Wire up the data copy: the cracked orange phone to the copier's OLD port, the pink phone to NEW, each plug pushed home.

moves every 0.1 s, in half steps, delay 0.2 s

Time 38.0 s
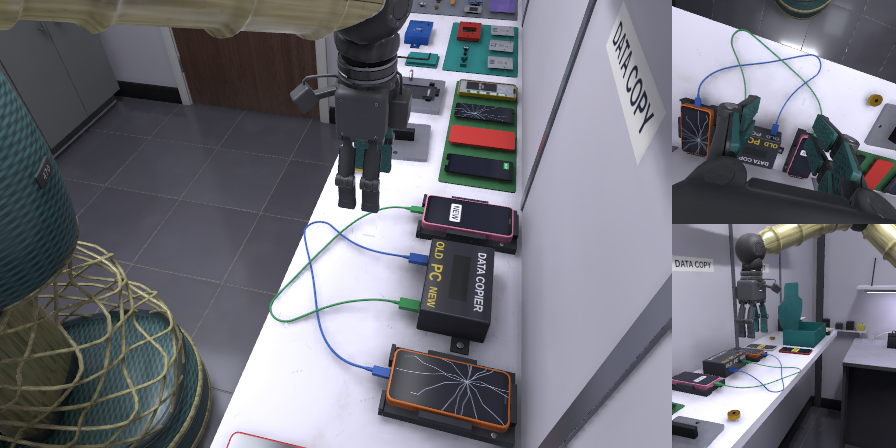C545 R506601370500600500526500597070e420507293

hold
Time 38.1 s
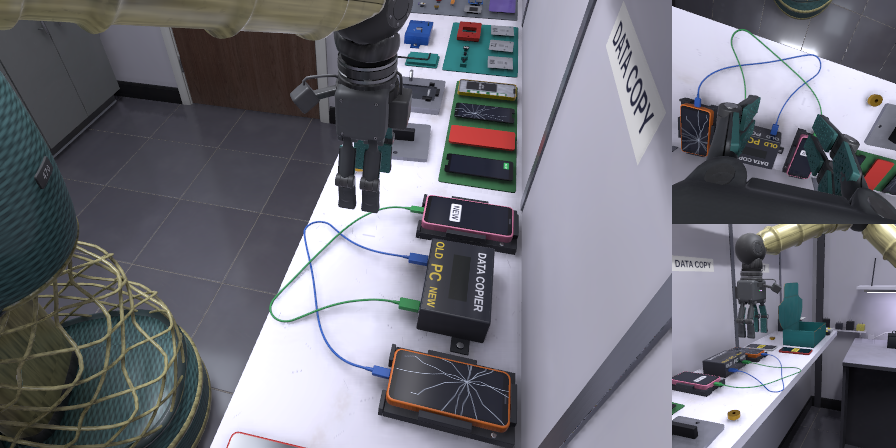C545 R506601370500600500526500597070e421507294

done
